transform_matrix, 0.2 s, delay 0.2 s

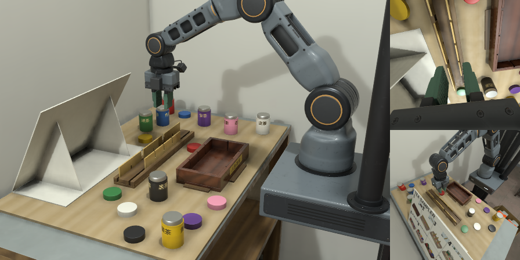R 575 -55 1001, 0 0 -100, -100 0 0, 26. Base. Camera -63 1099 1444, 39 -84 -38, -91 -41 0
matrix: -0.004 -1.000 0.004 0.575 -1.000 0.004 -0.005 -0.055 0.005 -0.004 -1.000 1.001; gripper: 0.026
base: 0.000 0.000 0.000

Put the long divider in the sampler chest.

matrix: -0.003 -1.000 0.003 0.575 -1.000 0.003 -0.005 -0.055 0.005 -0.003 -1.000 0.985
